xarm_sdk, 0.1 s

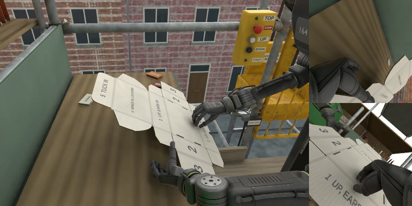R 355 -130 22, 57 7 -82, 81 10 57, 13, tips 13 27 105, 18 52 105, 3 52 106, -11 54 102, -23 55 92. L 529 78 93, 6 -100 8, -57 3 82, 76, tips 12 5 105, 18 -84 105, 3 -83 105, -10 -84 102, -24 -84 88. Base. Camera 605 507 559, -10 -83 -56, -99 11 1
right.set_servo_cartesian([355.3, -129.8, 21.7, 145.0, 0.1, 97.1])
right.set_gripper_position(133)
right.move_thumb(13.0, 27.2, 104.7)
right.move_index(17.6, 52.4, 105.4)
right.move_middle(3.3, 52.4, 105.6)
right.move_ring(-10.9, 53.6, 102.0)
right.move_little(-23.1, 55.0, 91.7)
left.set_servo_cartesian([528.6, 78.2, 93.1, 84.5, -34.4, 6.3])
left.set_gripper_position(802)
left.move_thumb(12.3, 5.1, 104.8)
left.move_index(17.7, -83.7, 105.2)
left.move_middle(3.4, -83.2, 105.3)
left.move_ring(-10.5, -84.3, 102.3)
left.move_little(-23.7, -83.5, 88.2)
base.move(0.0, 0.0, 0.0)

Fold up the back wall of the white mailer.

right.set_servo_cartesian([355.4, -129.8, 20.9, 145.0, 0.2, 97.0])
right.set_gripper_position(175)
right.move_thumb(12.7, 22.9, 105.5)
right.move_index(17.4, 52.3, 105.9)
right.move_middle(3.3, 52.3, 105.6)
right.move_ring(-10.9, 53.5, 102.0)
right.move_little(-23.0, 54.9, 91.7)
left.set_servo_cartesian([528.9, 78.2, 92.9, 84.6, -34.4, 6.2])
left.set_gripper_position(797)
left.move_index(17.6, -83.1, 105.2)
left.move_middle(3.4, -83.4, 105.3)
left.move_ring(-10.4, -84.5, 102.1)
left.move_little(-23.6, -83.8, 88.3)
base.move(0.1, -0.1, 0.0)
